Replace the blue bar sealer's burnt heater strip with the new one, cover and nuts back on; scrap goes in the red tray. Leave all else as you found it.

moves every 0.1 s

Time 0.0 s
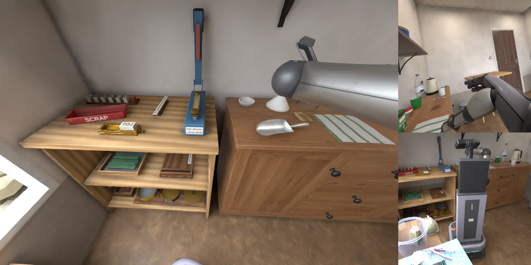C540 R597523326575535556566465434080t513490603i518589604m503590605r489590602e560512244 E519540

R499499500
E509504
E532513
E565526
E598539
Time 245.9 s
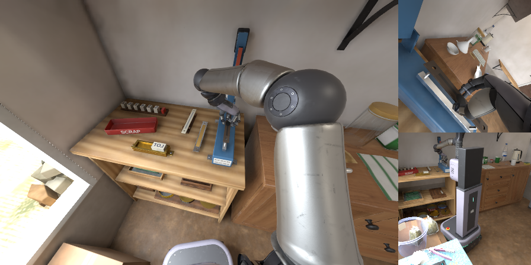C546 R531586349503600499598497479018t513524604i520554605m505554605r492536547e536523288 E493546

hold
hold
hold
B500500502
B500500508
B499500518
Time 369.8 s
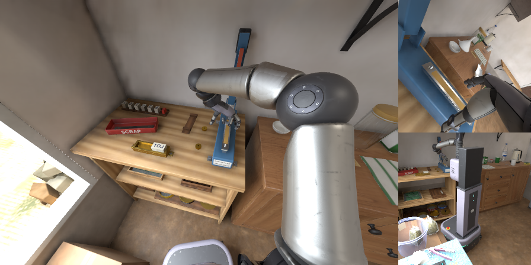C546 R525586346500600500598500480080t513490603i520589604m505589605r492534555e542525289 E493546

hold
hold
hold
R497501499500498500500t500505501i500492501m500494500
R494503498500496500500t500512501i500485501m500488500
R487505497500490500500t500511501m500488500e491494495
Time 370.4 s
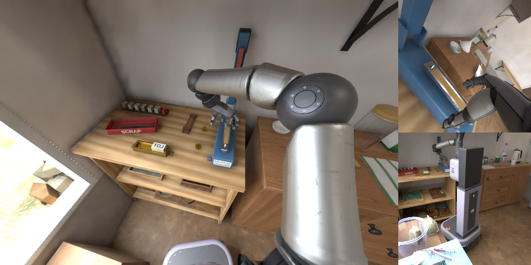C546 R524586346500600500599500483070t513497605i519578606m505582605r492534555e543525289 E493546

R481505495500485500500t500512500i500489500m500488500
R476505494500481500500t500511500i500490500m500488500
R473505493501478500500t500510500i500495500m500490500
R471505493501476500500t500506500i500496500m500495500
R471505493500476500500t500500499i501500500m501500500
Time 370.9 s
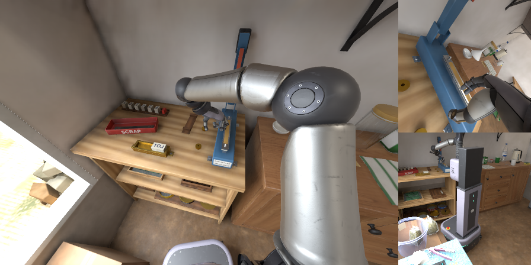C546 R515589344500600500599500511045t513510605i519568605m505568605r492534555e539522287 E493546

R471507493500476500500t500503500i500497500m500498500
R472510494500476500500t500502500i500499500m500499500e497499498
R474516494500475500500t500504500i500498500m500498500
R477522495500475501500t500501500i501500500
R480528495500476501500i501500500
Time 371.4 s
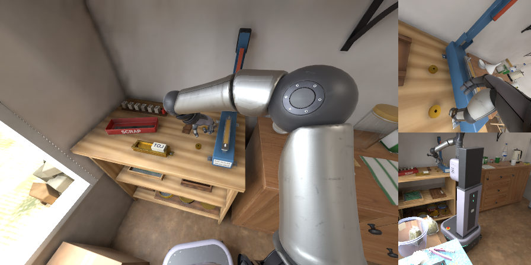C546 R504595341500600500590500544041t513513604i520566605m505567605r492534555e537521286 E493546

R482529496500478501500i500501500
R486525496500482500500i499500500
R490519497500487500500
R494511498
Re502503503
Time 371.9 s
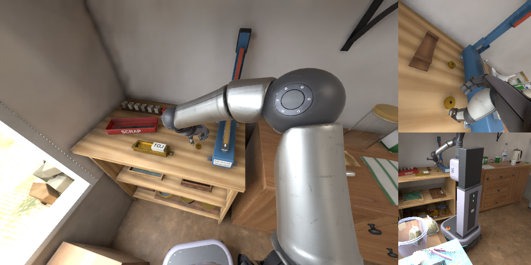C546 R500603341500600500579500562041t513513604i519567605m505566605r492534555e535523287 E493546

R499501499500499500500
hold
hold
hold
R500503500t500502500i500499500m500499500
R500507500t500507499i500497499m500497499r500500499
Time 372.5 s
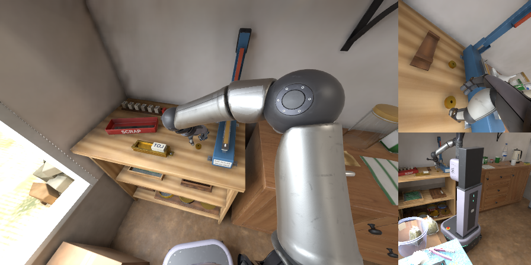C546 R500604340500600500578500562041t513513604i519566605m505566605r492534555e536523288 E493546

R501514500t500501500i500499500m500499500r500500501
R501519499t500505500i500497500m500497500r500500499
R501520499t500500501r500500501
R500518499t500503500i500499500m500499500
R500513499t500499500i500499500m500499500
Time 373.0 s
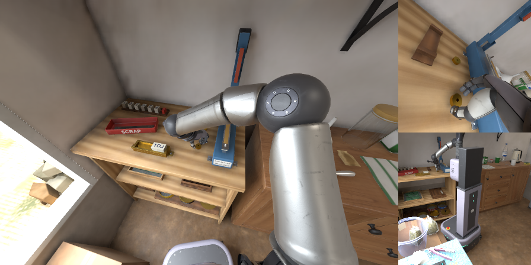C546 R500611340500600500578500562033t513517605i519563605m505563605r492534555e534526290 E493546

R500509500
hold
hold
R499500499
Rt500504500i501496500m500496500
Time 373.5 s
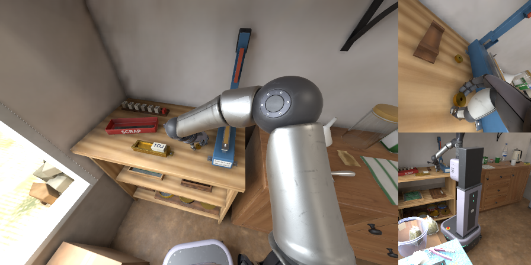C546 R500613341500600500578500562033t513516604i519563605m505562605r492534556e534527291 E493546

Ri501495500m500495500
Rt500504500i500495500
Rt500504500i500495500m500495500
Rt500504500
Rt500501500i500499500m500499500
Rt500505499i499498499m500499499r500500499
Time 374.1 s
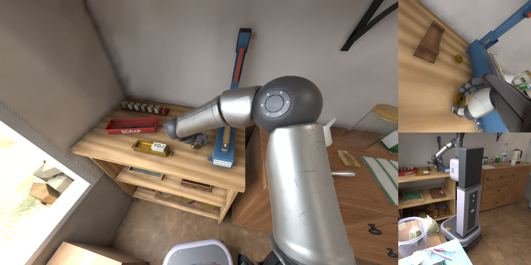C546 R500613340500600500578500562024t513520605i520557606m505557605r492534556e533527291 E493546

Rt501509498i499496499m500497499r500500497
Rt501511497i499495499m500495498
hold
Rt501511497i499493498m500494498r500500498
Rr500500498
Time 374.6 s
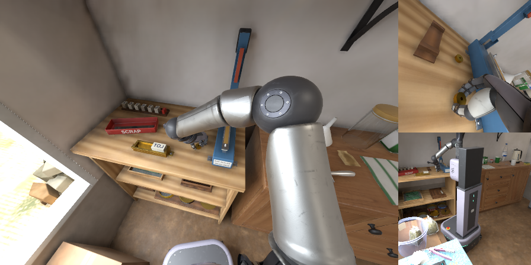C546 R500613340500600500578500562022t513522604i520556605m505557605r492534553e533527291 E493546

Rr500500498
hold
Rt500507499i500496500m500496499r500500498
R500497500r500500498
R500494500i500496499
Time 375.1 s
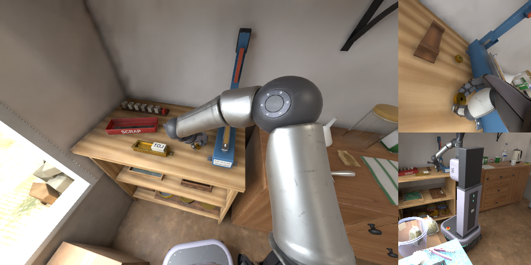C546 R500613340500600500578500562022t513521604i520556606m506556605r492534550e533527291 E493546

R501486499500499500500t500508498r500501498e507495497
R502477498500498500500e512490493
R505465496500496500500e518485487
R508455494500493500500e523480481
R512449492500490500500t501508498r500501499e529478476
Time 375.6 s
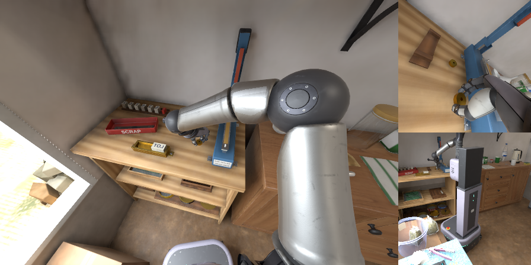C546 R502603340500600500576500565022t512521604i520555605m506556605r492535548e539522287 E493546

R515447490500489500500t502510498m499495498e534478474
R520453488500488500500t502511498i499496499e538482473
R526462485500488500500t502512497i499495499m499494498e542486472
R534475481500489500500e546491472
R540486478500489500500e550496471
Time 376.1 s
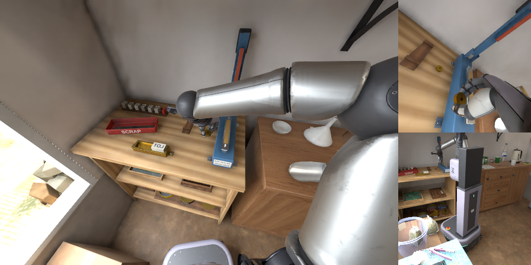C546 R511586335499600500564500577021t513522604i520556605m505556605r492536547e554515276 E493546

R540495477500490500500e552504475
R537499479500490500500e553513481
R529501483500492499500e546517488
R519501488500494499500e535517494
R510501493500496499500e522513497
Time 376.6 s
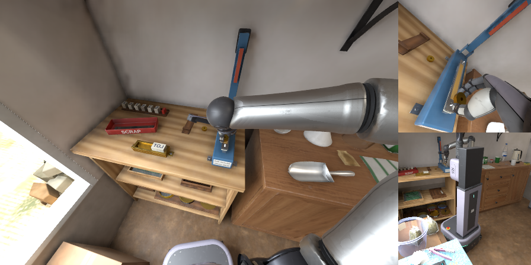C546 R524585327499600500554500584021t513522604i520556605m505556605r492536547e574519268 E493546

R504500496t500507499i499496499m500496499e511507499
hold
hold
Rt500508498
R499500500
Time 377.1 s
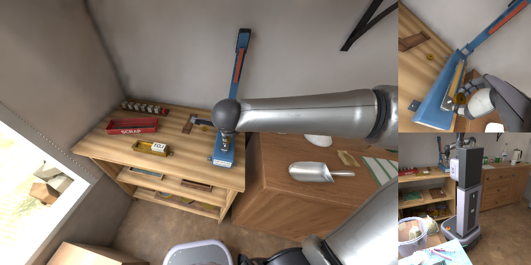C546 R526585326500600500552500585022t513521605i520556605m505556605r492536547e577521268 E493546

hold
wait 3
R498500500
hold
hold
hold
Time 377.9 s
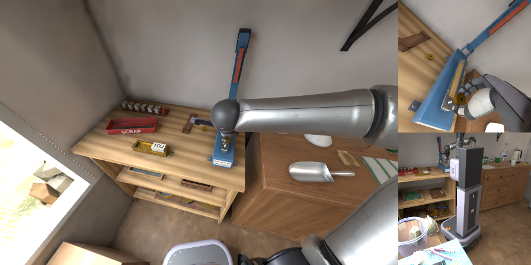C546 R526586327500600500552500585022t513521604i520556605m505556605r492536547e576521268 E493546

hold
R499502500
R499505500
R499509500
R499511500
R499510500
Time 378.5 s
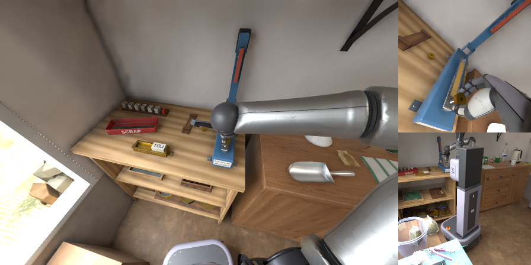C546 R526588327500600500552500585022t513521604i520556605m505556605r492536547e576521269 E493546

R499508499t499508498i500496499
hold
hold
hold
hold
R499500500
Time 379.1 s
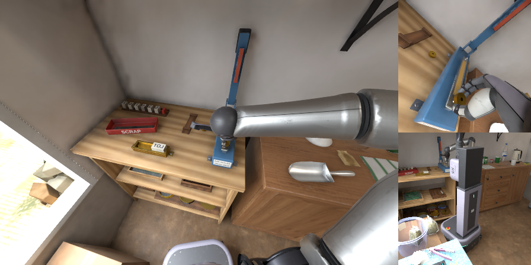C546 R526590327500600500552500585022t512521604i520556605m505556605r492536547e576521270 E493546

R499501500
R499503500
R499504500
R499504499
R499503499
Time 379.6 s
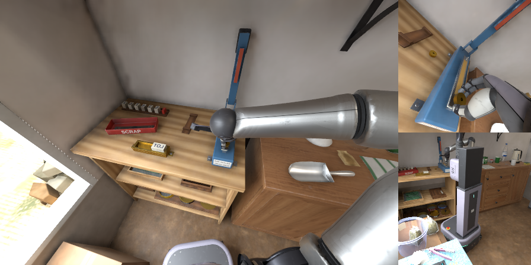C546 R526592327500600500552500585022t512521604i520556605m505556605r492536547e575522271 E493546

R499502499
hold
Rt502509498m500495498
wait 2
R500500500500509500500t501512497i499494498m500494497
R500500500500521500500m500494498
R499500500500539500500e466490515
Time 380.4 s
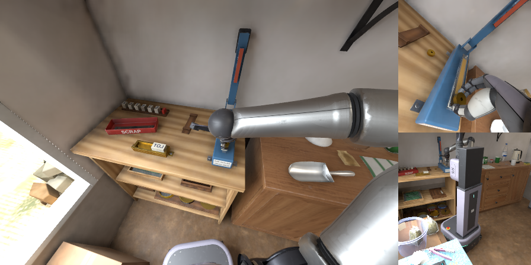C546 R526592327500600500559500581021t513521604i520555605m505556605r492536547e573521272 E493546

R499500500500554500500i499495499
R499500499500565500500e452495524
R499500499500569500500
R499500499500570499500t502514497i499494499m500493498
R499500499500568499500t502511497i499495499m500495498e455500514
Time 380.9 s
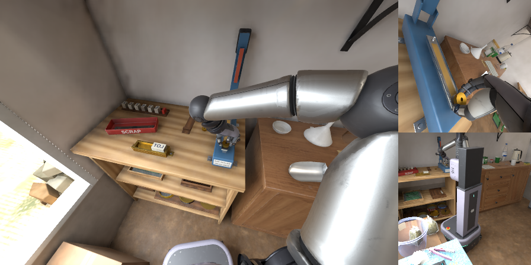C546 R526592327499600500600501508021t512522604i520555605m505556605r492536547e555518280 E493546

R498500499500558499500t501504499i500498499m500498499e460499508
R498499499500542500500t500499500i500501500m500501500
R499499499500514500500t500498500i500502500m500502500
R499500499500486500500t500496500i500503500m500503500
R499500499501459500500t500496500i500504500m500504500e511490486
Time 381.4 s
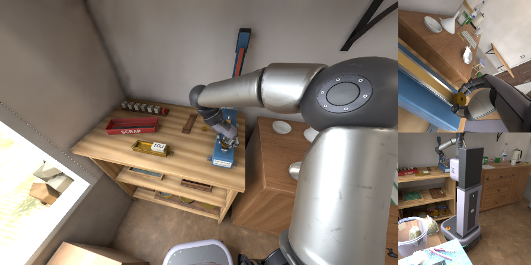C546 R526592327500600500592500462026t512519604i520557605m505558605r492536547e545518281 E493546

R499499499501441500500
R499498499500431500500i500503500r500499502e533488476
R500498499500428500500r500499504
R499499500500427500500r500498505e553500474
R499499500500426500500r500499505e564511476
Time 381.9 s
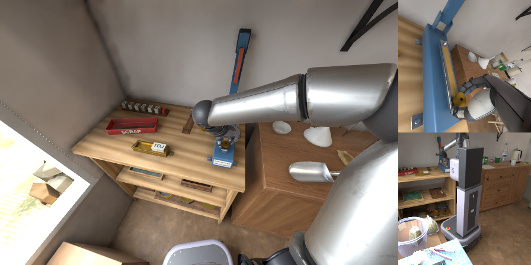C546 R526592327499600500587501549032t512517604i520561605m505562605r492534550e558514272 E493546

R498500499500426500500r500499505e581534485
R498499499500426500500e591558491
R499499499501426500500e588575491
R500499500501427500500
R500499500502429500500
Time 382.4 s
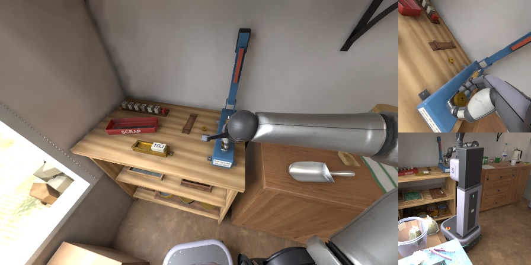C546 R525592326499600498501502600033t512516604i520562605m505562605r492533555e590534267 E493546

R500499500502431500500e536554487
R500499501501432500500
R500499501501433501500t500501500i500499500m500499500
R500499501501438501500t500505500i500495500m500495500
R499499501502445501500e497510514
